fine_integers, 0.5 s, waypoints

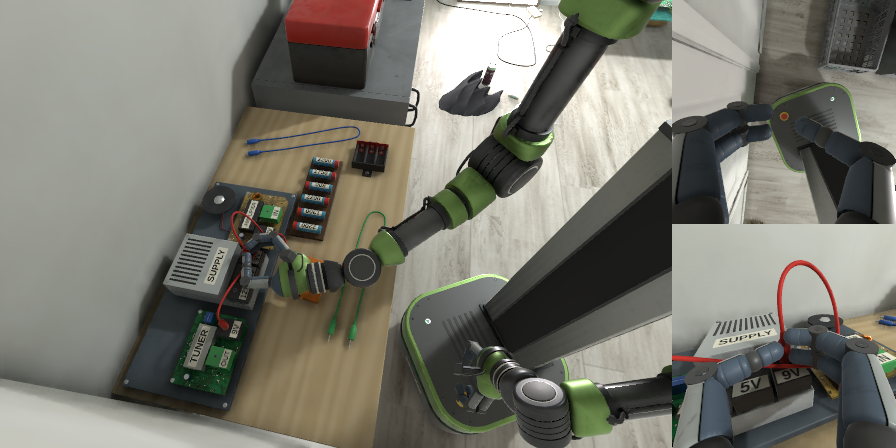R 640 -241 933, 69 -72 -1, -72 -69 2, 2, tips 0 -9 127, 12 9 131, -12 11 131. L 281 99 742, 23 -11 -97, -43 -90 0, 21, tips 0 19 130, 12 -19 130, -12 -19 130. Base. Camera 550 135 1585, -13 -50 -86, -95 30 -3
63980,-24082,93328,17600,-7326,17214,194,0,-915,12666,1152,860,13113,-1151,1118,13149,28112,9854,74199,29875,-6715,3934,2084,0,1939,12970,1151,-1856,13023,-1152,-1856,13023,0,0,0

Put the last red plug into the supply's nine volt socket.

63955,-24109,93546,17581,-7326,17233,0,0,1073,11079,1151,-1046,11813,-1151,-998,11756,28110,9859,74167,29871,-6713,3945,2163,0,2011,12956,1151,-1892,13050,-1152,-1892,13050,-1,3,-1
